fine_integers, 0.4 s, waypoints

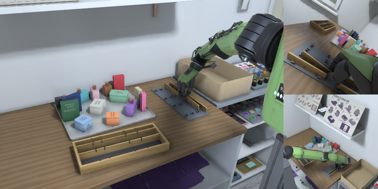R -53 -654 33, -1 9 -100, 99 11 0, 0, tips 15 42 124, 21 58 125, 4 56 126, -10 40 66. Base. Camera 605 319 662, -34 -81 -48, -93 38 2
-5276,-65434,3251,-20503,-22926,-920,0,1488,4226,12401,2050,5798,12532,439,5600,12569,-1036,4008,6604,0,0,0

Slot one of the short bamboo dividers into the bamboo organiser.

-5215,-65425,7996,-20507,-22921,-906,0,1494,5068,12125,2031,5408,12400,422,5263,12446,-1038,4008,6595,26,0,-6
